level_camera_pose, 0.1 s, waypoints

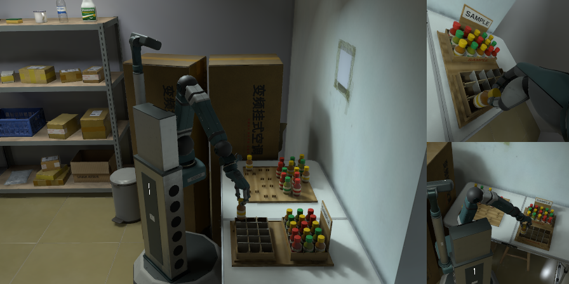R 106 905 1392, 0 100 0, 56 0 -83, 19, tips 15 29 124, 21 63 125, 4 62 126. Base. Camera 1063, -1 41 91, 100 2 0
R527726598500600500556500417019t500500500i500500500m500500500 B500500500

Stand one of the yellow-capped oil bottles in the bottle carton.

R527728598500600499556500417004t501509498i500493498m500496499
